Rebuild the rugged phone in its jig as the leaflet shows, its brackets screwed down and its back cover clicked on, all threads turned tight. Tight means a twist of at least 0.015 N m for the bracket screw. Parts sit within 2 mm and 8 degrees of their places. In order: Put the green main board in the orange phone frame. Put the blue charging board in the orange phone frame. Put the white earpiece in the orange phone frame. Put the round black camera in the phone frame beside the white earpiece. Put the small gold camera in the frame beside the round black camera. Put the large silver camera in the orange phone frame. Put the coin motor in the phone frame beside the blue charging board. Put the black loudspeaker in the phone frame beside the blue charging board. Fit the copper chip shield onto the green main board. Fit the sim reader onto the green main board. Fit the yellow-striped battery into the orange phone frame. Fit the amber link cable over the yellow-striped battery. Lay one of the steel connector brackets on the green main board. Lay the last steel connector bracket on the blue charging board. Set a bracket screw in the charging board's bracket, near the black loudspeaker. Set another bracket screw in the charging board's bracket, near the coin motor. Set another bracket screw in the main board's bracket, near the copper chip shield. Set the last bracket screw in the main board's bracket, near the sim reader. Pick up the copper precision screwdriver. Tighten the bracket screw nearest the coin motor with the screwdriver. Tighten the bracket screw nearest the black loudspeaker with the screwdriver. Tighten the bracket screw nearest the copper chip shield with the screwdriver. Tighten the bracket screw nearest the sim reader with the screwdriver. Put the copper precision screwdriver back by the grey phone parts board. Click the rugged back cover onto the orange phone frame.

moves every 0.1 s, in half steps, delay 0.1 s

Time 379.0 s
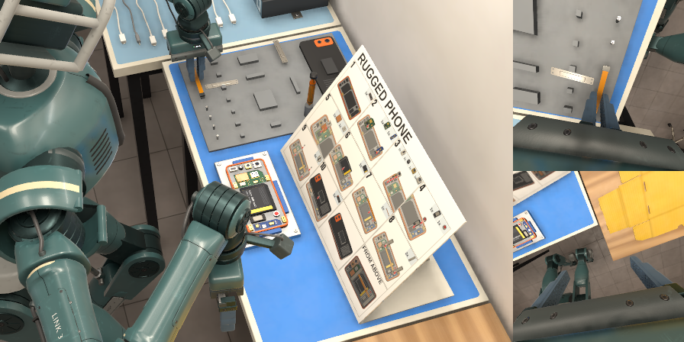C552 R494781407500600500514500401110e456756350 L475837574501600501405501470008e412766613

hold
L500488500
L502476494
L515472470
L529478438
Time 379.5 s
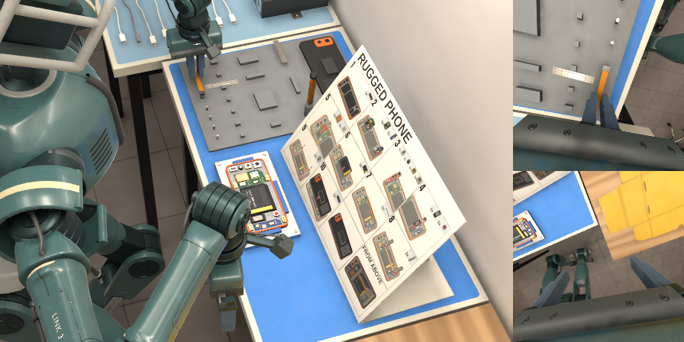C552 R494781407500600500514500401110e456756350 L475833572501600501405501470008e414766613

L540488413e594520491
L547496396e620526476
L552500392e627526464
L552500390e626524452
